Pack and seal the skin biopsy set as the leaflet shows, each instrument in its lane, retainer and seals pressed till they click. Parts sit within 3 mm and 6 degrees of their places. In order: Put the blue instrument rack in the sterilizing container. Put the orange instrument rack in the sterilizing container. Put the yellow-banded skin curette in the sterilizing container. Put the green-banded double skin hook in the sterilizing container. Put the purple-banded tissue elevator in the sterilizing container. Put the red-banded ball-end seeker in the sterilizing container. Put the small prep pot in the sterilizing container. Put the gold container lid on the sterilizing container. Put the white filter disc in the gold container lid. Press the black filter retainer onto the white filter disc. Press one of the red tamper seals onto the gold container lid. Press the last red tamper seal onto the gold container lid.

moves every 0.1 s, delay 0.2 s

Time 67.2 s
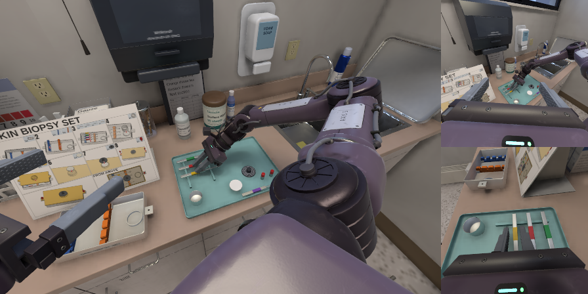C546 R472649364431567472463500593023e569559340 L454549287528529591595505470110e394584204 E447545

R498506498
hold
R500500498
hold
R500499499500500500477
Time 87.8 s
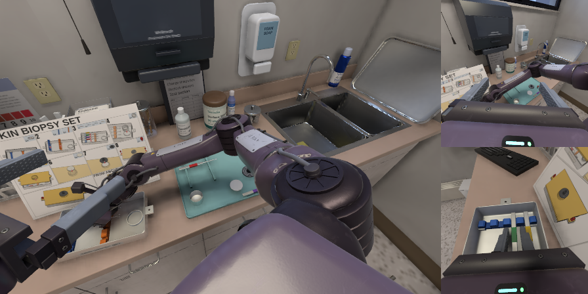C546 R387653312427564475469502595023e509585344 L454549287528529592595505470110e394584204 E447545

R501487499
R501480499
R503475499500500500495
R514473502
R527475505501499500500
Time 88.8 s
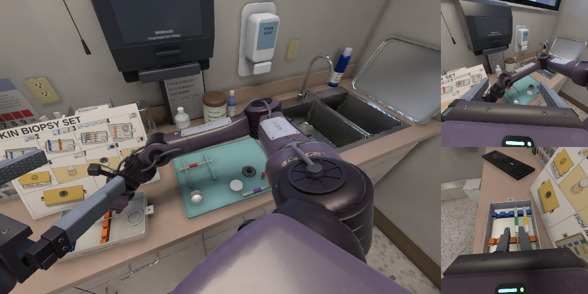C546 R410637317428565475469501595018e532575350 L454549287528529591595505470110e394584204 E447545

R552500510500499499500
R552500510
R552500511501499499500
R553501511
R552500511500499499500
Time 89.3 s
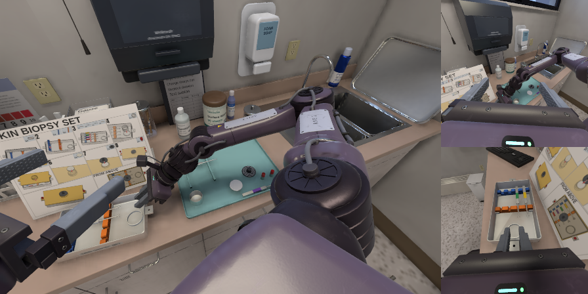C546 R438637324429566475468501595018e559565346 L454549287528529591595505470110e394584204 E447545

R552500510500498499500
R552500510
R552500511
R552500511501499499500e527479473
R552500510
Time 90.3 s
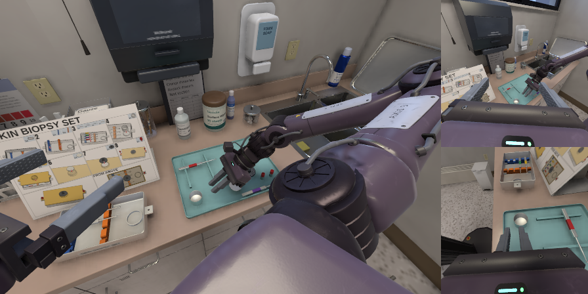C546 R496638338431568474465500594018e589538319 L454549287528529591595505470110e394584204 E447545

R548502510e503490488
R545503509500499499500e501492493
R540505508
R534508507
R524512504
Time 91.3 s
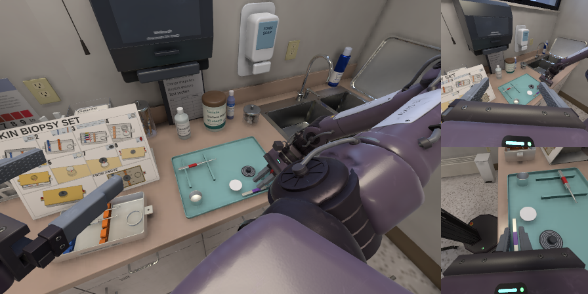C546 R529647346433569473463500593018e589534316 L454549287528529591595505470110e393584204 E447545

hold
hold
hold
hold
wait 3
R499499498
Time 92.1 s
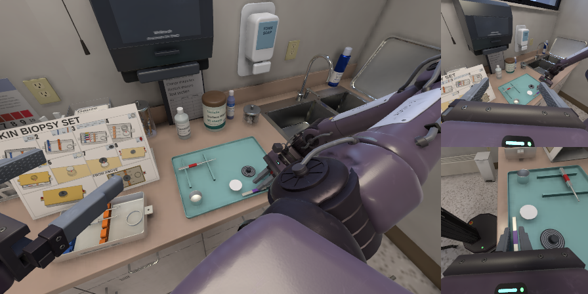C546 R529648346433569473463500593018e589535316 L454549287528529591595505470110e393584204 E447545

hold
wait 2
R499501501503500501500
R498503504505500502500
R498504504506500502500
R498505504507500502500
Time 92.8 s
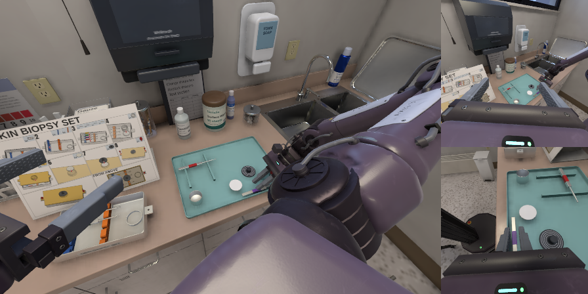C546 R529649347432569476463496593018e590535316 L454549287528529591595505470110e393584204 E447545

R498506502506500502500
R499506501505500502500
R500507500
R500506499
R499503501
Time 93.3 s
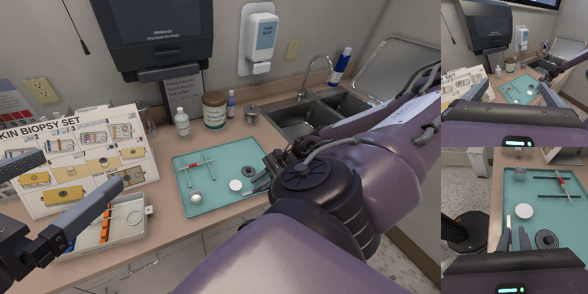C546 R528652349430569482463486592018e590537317 L454549287528529591595505470110e393584204 E447545

R499501503
R498500505
R498500506
R498501503
R500500500
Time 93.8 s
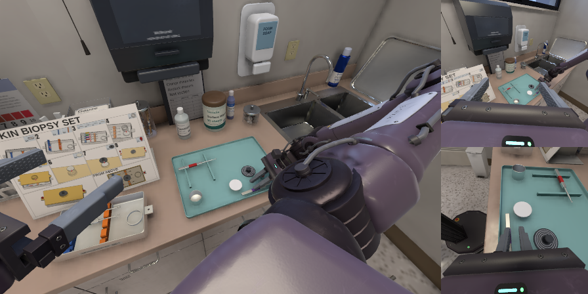C546 R527653351430569482463486592018e589539319 L454549287528529591595505470110e394584204 E447545

R501496498498500499500
R501491497495500498500
R501489494494500497500e501496497
R502490492494500497500
R502494491495500498500
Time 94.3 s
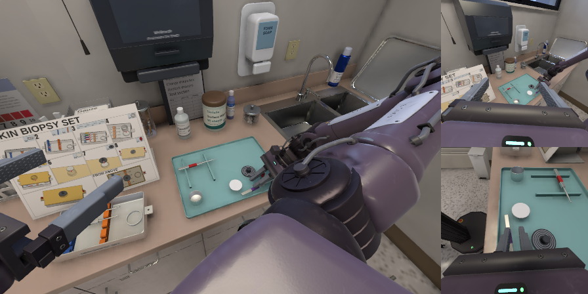C546 R527651350432569477463493592018e589537318 L454549287528529591595505470110e393584204 E447545

R502498491496500498500
hold
R501500498499500500500
hold
hold
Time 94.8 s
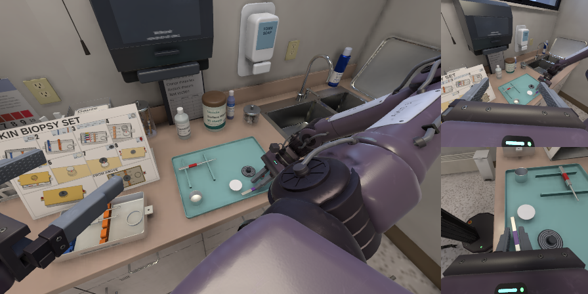C546 R528649348434570473463500593018e589536318 L454549287528529591595505470110e394584204 E447545

hold
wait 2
R501499499500498500500
R502499499500496500500
R503500500501495500500
R503501500501494500500
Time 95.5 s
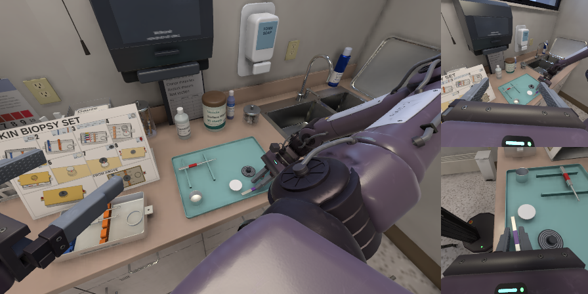C546 R528649348434570471460500592018e588537319 L454549287528529591595505470110e393584204 E447545

R502504499500494500500
R500507499500496500500
R499508498
R498509497
R497507498
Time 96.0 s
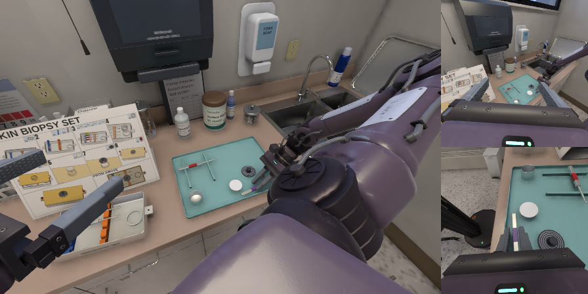C546 R529652348437570466453500588018e586538323 L454549287528529591595505470110e394584203 E447545

R498505498
hold
hold
R500499499500500500482
hold
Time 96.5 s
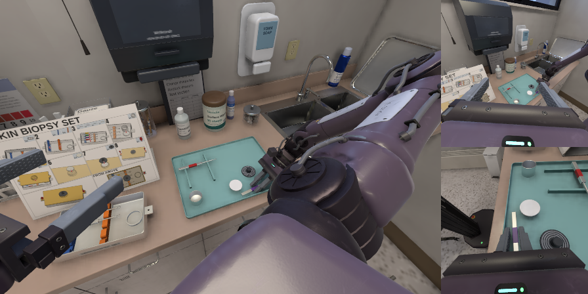C546 R528655348437570466453500588018e585540324 L454549287528529591595505470110e394584204 E447545

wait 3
R500500498
hold
hold
R500495498
R500489498
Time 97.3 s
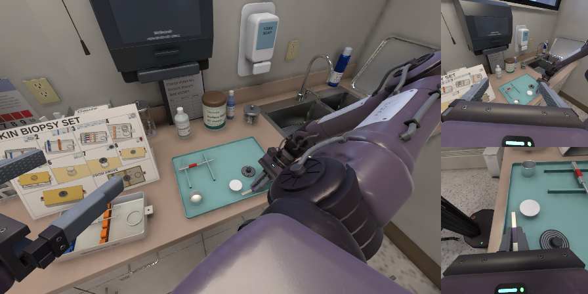C546 R528655348437570466453500588010e585540324 L454549287528529591595505470110e394584204 E447545

R500483499
R499477498
R492471495e506488486
R482468493500501500500
R468476489
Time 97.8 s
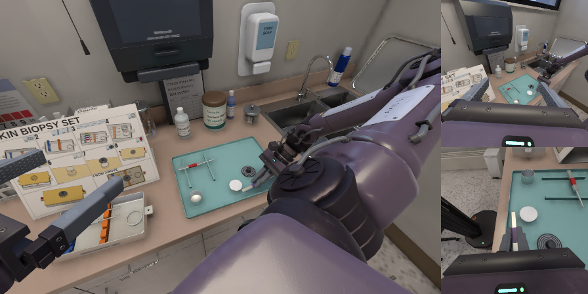C546 R527645347437570466453500588010e588534319 L454549287528529591595505470110e393584203 E447545

R456486485500501501500
R450493484500502501500
R450495484500502500500
R451497484500502500500e498517512
R451497484500502501500
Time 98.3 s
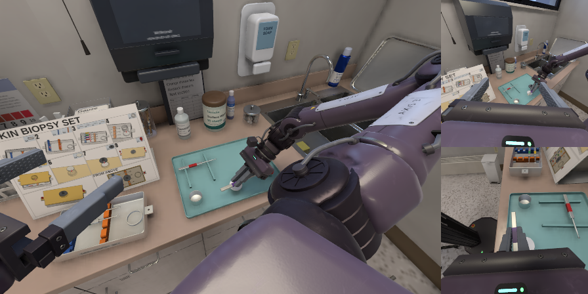C546 R504638340436570468455500589010e588536319 L454549287528529591595505470110e394584204 E447545

R451498483500502500500
R451499483501502500500
R450499483501502500500
R451499484500502500500
R451499484500502500500
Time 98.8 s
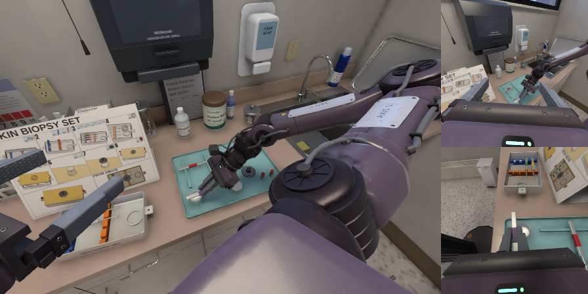C546 R476637331435570470458500591010e582547330 L454549287528529591595505470110e394584204 E447545

R451499484500503501500
R451499483
R451498483501502500500
R451498483501502500500
R451499484500502500500
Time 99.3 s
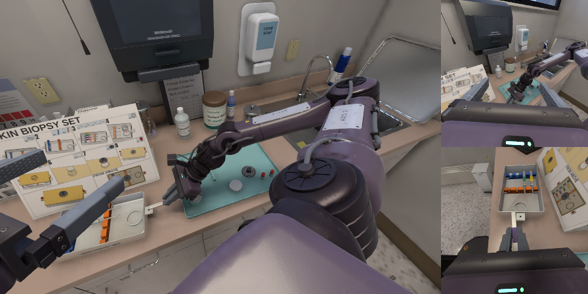C546 R449637322433569473462500593010e565561343 L454549287528529591595505470110e394584204 E447545

R451499484500502500500e451522515
R451498484501503500500e450518512
R451499483
R451500483500502501500
R452501484500502501500
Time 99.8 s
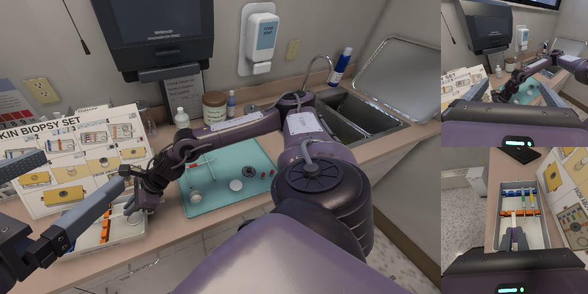C546 R422637314433570476466500594010e540573350 L454549287528529591595505470110e394584204 E447545

R455502485500502500500
R459503486
R463505487500501500500
R469508489501502501500
R476510491
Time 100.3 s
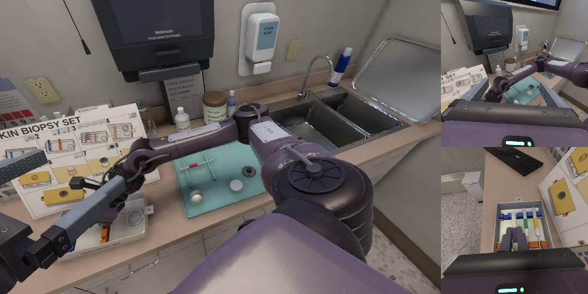C546 R397640306432570477468500595010e515580347 L454549287528529592595505470110e394583204 E447545

R486513495
R495516498500501500500
R500514499
R501510499
R501504500
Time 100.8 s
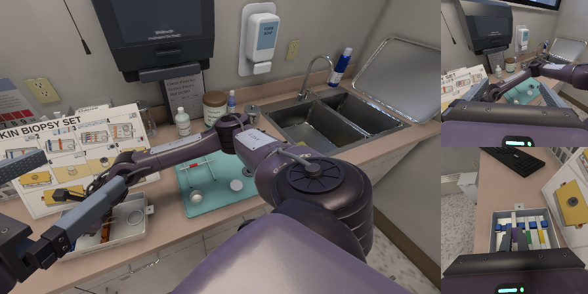C546 R390647303431570479470499595010e508584343 L454549287528529592595505470110e394583204 E447545

hold
hold
hold
hold
R501499500
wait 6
R501500500
R501501501499499501500
R501502501
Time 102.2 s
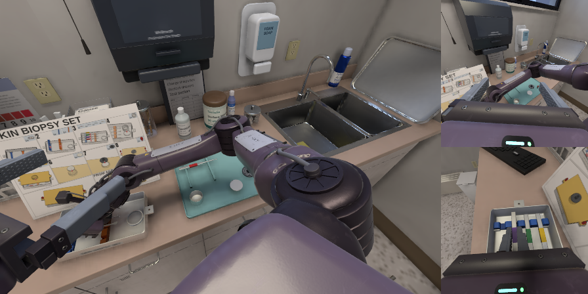C546 R390648304431569479470499595010e508585343 L454549287528529592595505470110e394583204 E447545

R501502500
R501503499
R501504499
R501504499
R501504499
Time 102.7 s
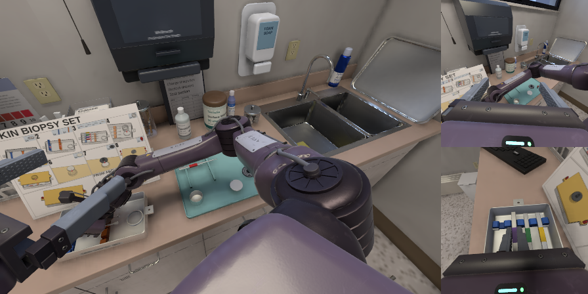C546 R390650304431569478469500595010e508586343 L454549287528529592595505470110e394583204 E447545

R501504500
R501504500
R501502500
R501501500
R501500500
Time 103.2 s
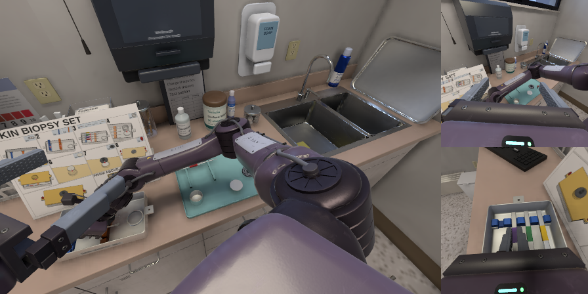C546 R390653304431569478470500595010e508587343 L454549287528529592595505470110e394584204 E447545

hold
hold
hold
hold
hold
R501500500500500500513
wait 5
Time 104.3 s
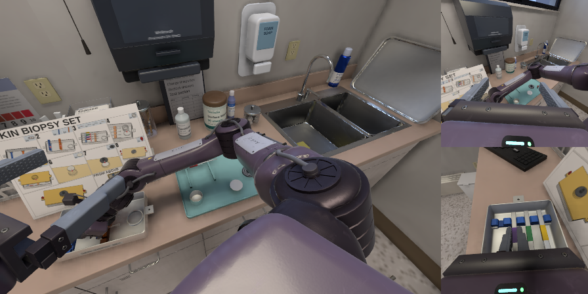C546 R390653304431568478470500595011e508587343 L454549287528529592595505470110e394584204 E447545

hold
hold
hold
hold
R500499498
hold
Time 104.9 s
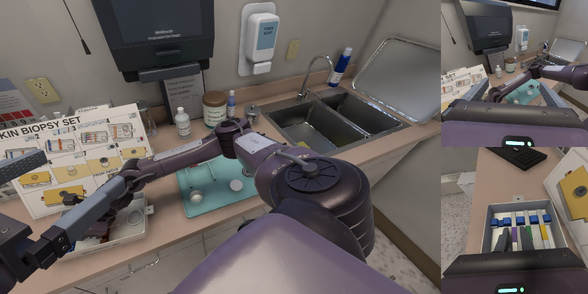C546 R390653304431569478470500595023e508587343 L454549287528529592595505470110e394583204 E447545

hold
hold
R501493500
R501487500
R501479499
R502475500
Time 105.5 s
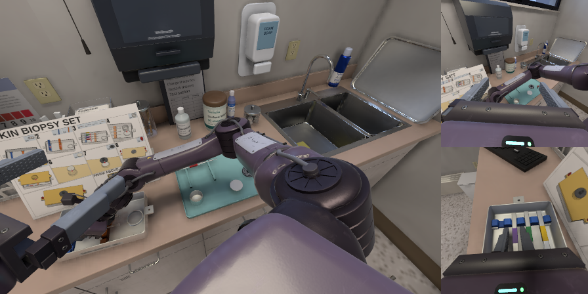C546 R390650304431568478470500595023e508586343 L454549287528529592595505470110e394583204 E447545

R510473507
R521476516
R531484525500499500500
R537491530
R539495532500499500500
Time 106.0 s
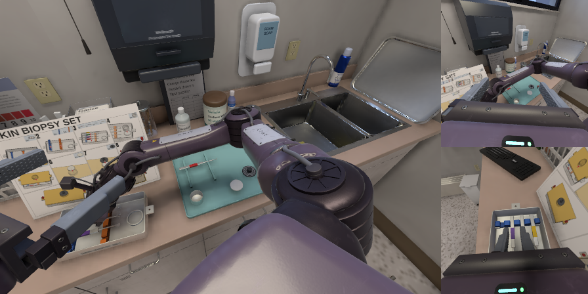C546 R398638311431569478469500595023e518579348 L454549287528529592595505470110e395584204 E447545

R539497533
R539499532500499500500e539485502
R539499531500498500500e537484500
R539499532
R539499532500499501500
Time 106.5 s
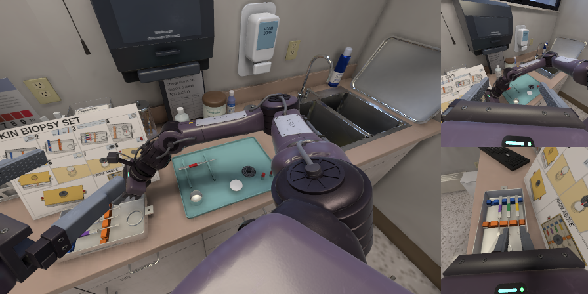C546 R419637329431568476467500595023e541572350 L454549287528529591595505470110e394584204 E447545

R539499532500499501500
R540499532500499500500
R539499532500499500500
R538500531500499500500
R539500531500499500500
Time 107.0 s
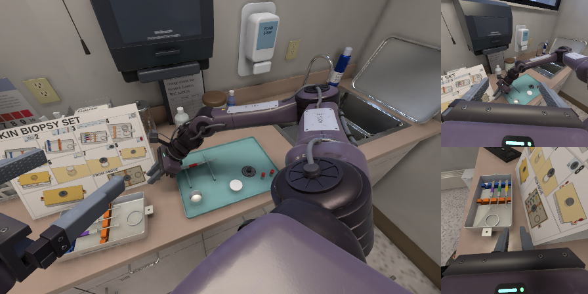C546 R440636348431568475466500594023e558564346 L454549287528529591595505470110e394584204 E447545

R538500531500499500500
R536501530500499500500
R533502527500499500500
R529503523500499500500
R525504519
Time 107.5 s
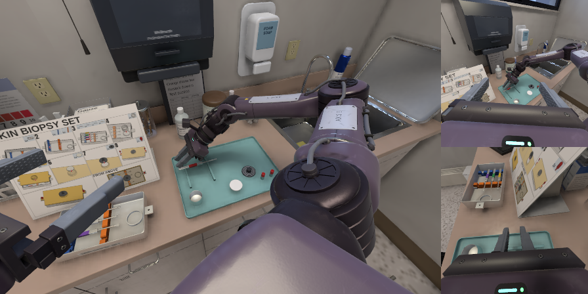C546 R460637366431567474464500593023e567559342 L454549287528529591595505470110e394584204 E447545

R520507515
R515510511
R508512505
R503511501
R500506499
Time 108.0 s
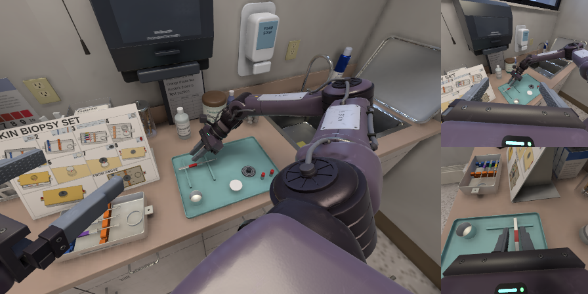C546 R470642374431567473463500593023e567559342 L454549287528529591595505470110e394584204 E447545

hold
hold
hold
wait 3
R498504498500500501500
R496510498
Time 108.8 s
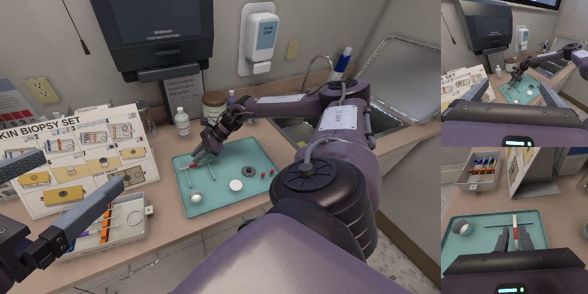C546 R470644374431567473464500593023e567560342 L454549287528529591595505470110e394584204 E447545

R495512497500501500500
R495511497
R497510497
R497508497
R498506498
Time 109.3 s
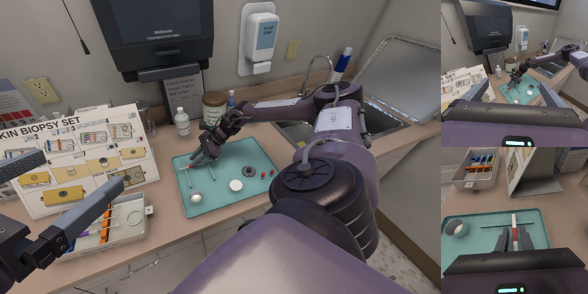C546 R468650373430567474464500593023e564563343 L454549287528529591595505470110e394584204 E447545

R498504498
R499502498
hold
hold
R500498499500500500477
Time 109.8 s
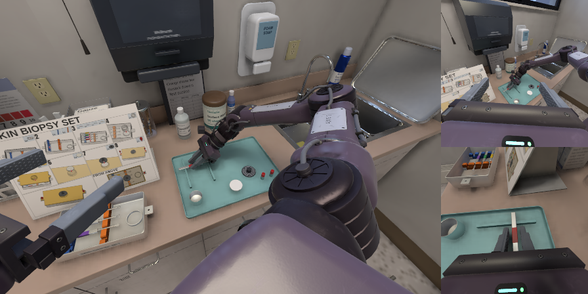C546 R467653373430567474464500593023e563564344 L454549287528529591595505470110e394584204 E447545

hold
hold
hold
hold
hold
hold
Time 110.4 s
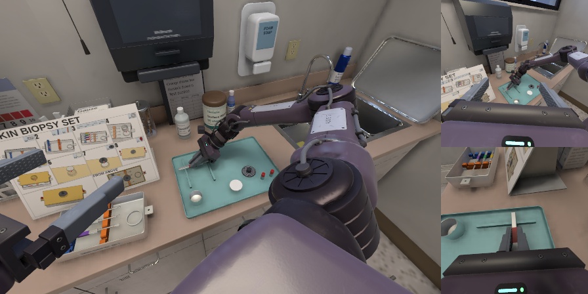C546 R467653373430567474464500593010e563564344 L454549287528529591595505470110e394584204 E447545

hold
R501494498
R501489498
R500483499
R498478497
R492473489
R482473479
R472480470
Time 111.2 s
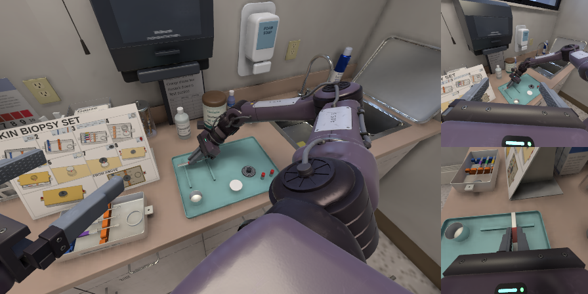C546 R466645372431567474465500594010e566561342 L454549287528529591595505470110e394584203 E447545

R465490463499501500500
R461494460
R462497460e484506508
R463498460500501500500
R462497460
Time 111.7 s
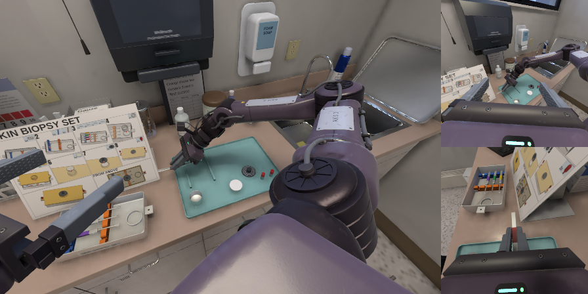C546 R449637354430567474465501594010e562562345 L454549287528529591595505470110e394584204 E447545

R463499459
R463499460500501501500
R462499460
R462498460500501500500
R462498460
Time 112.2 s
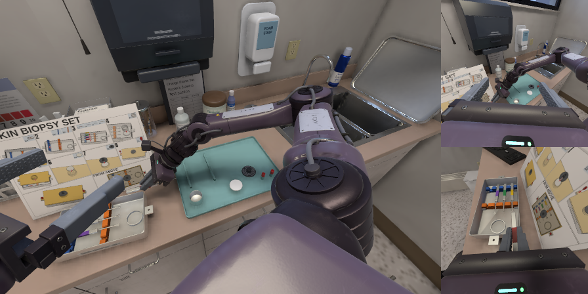C546 R428637333430567475467501594010e548569349 L454549287528529591595505470110e394583204 E447545

R463499460500501500500
R463501460
R464502461500501500500
R467503464
R471505468
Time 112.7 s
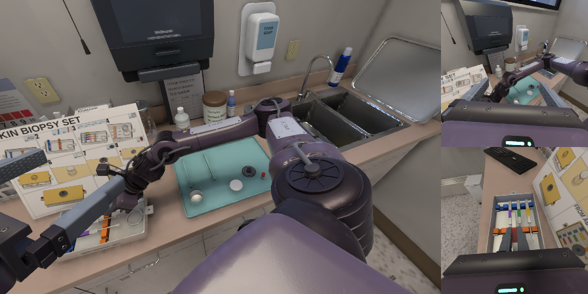C546 R407638311430567475468501595010e525578349 L454549287528529591595505470110e394583204 E447545

R476508473
R481510478500501500500
R488514486
R495516494
R500515498
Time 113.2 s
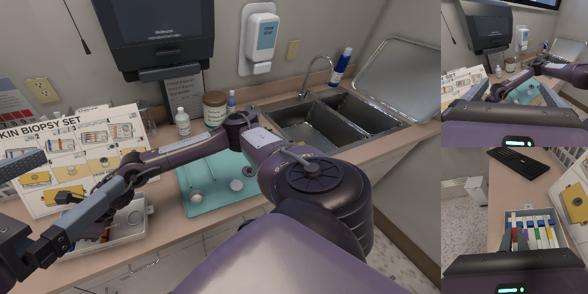C546 R393642296430567476469502595010e510585344 L454549287528529592595505470110e394583204 E447545

R501510499
R501505499
hold
hold
hold
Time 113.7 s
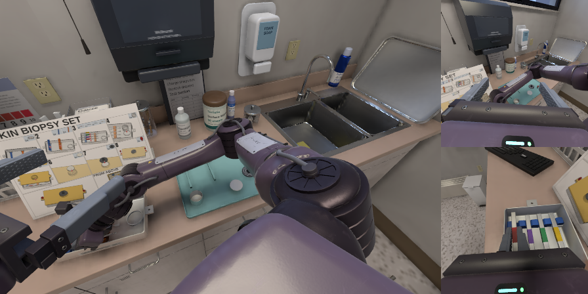C546 R392648295430567476469502595010e509587343 L454549287528529592595505470110e394583204 E447545

hold
R501499500
hold
R501499500
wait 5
R501500501
R500501502500501500500
R500502502
R500503501
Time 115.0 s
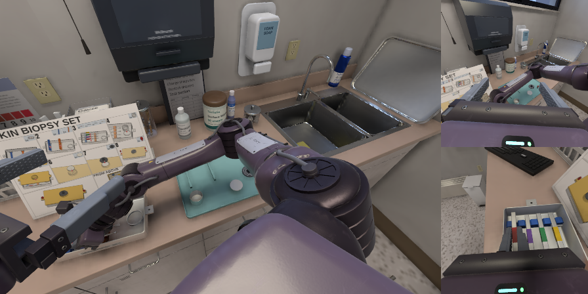C546 R392649296429567477470502595010e510587343 L454549287528529592595505470110e394583204 E447545

R501503500
R501503499
R501503499
R501504499
R501504500
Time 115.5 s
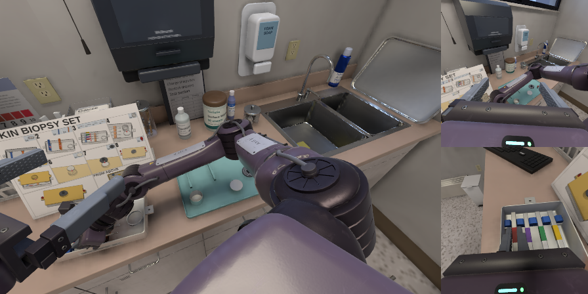C546 R392651297429567477470502595010e510588343 L454549287528529592595505470110e394583204 E447545

R501504500
R500503500
Re497498500
hold
R501499500500500500500
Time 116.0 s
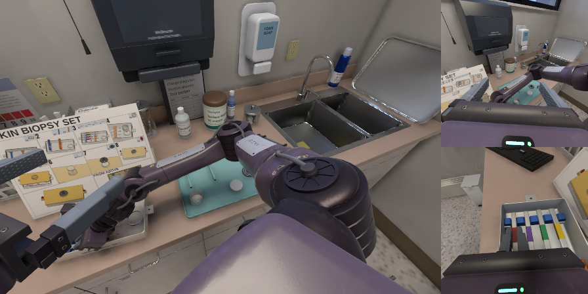C546 R392653297429567477470502595010e509588342 L454549287528529592595505470110e394583204 E447545

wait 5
R501500500500500500510
R501500500500500500505
hold
hold
hold
hold
